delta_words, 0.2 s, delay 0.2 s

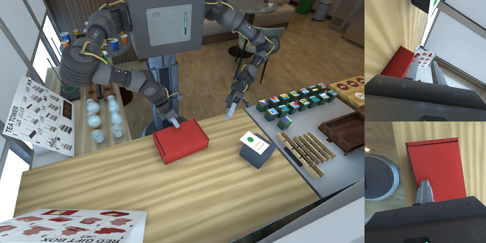R -23 694 600, 44 89 -11, 41 -31 -86, 0. L 233 660 635, -42 16 -89, 17 -95 -25, 32. Base. Camera 787, 0 74 67, 100 -1 0

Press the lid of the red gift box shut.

R down 10 tipaway 0 L right 81 down 31 near 29 tipnear 2 ccw 16 tipright 5 B500500500
